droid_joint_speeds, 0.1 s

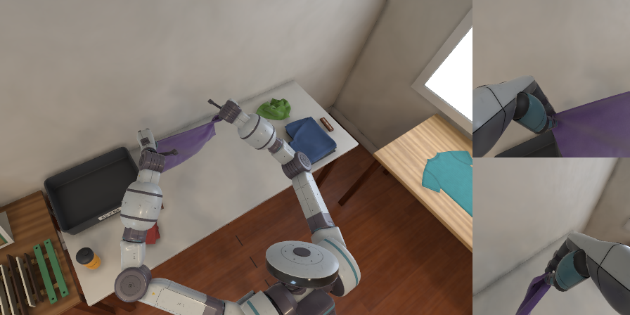R joints 126 23 -53 70 31 -109 93, 991 -204 338, 33 16 -93, 43 -90 0, 0, tips 22 47 153, 30 64 155, 6 58 154. L joints 138 44 -75 84 62 -60 47, 975 205 391, 41 -18 -89, -91 0 -41, 0, tips 20 -45 154, 26 -62 154, 7 -58 153. Torso joints 273. Base. Camera 136 402 1546, 41 -36 -84, -55 -83 8

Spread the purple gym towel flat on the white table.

[0.07, -0.07, -0.08, -0.25, 0.01, 0.22, -0.03, 1.00, 0.000, 0.000, 0.000, 0.000, 0.000, 0.000, 0.000, 0.000, 0.000, 0.01, -0.12, -0.20, -0.25, -0.01, 0.18, -0.02, 1.00, 0.000, 0.000, 0.000, 0.000, 0.000, 0.000, 0.000, 0.000, 0.000, -0.002, 0.000, 0.000, 0.00]
